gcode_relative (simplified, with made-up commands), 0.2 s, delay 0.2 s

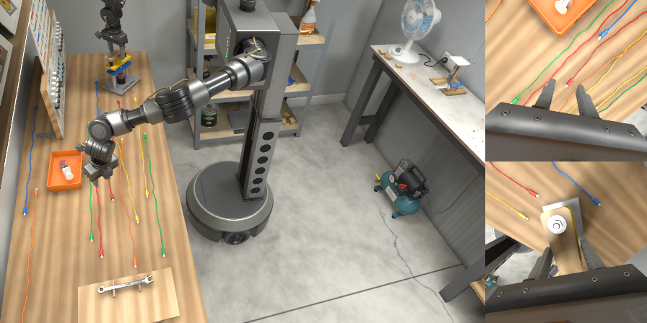R 588 -302 1032, 1 0 -100, 79 -61 1, 54. L 653 444 969, 13 -18 -97, -80 -60 0, 40. Base. Camera 466 1372 2050, -24 -64 -73, -97 22 12

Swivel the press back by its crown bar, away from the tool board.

T1 G91 G1 X0.0 Y0.0 Z0.0 A0.0 B0.0 C0.0 S28.0
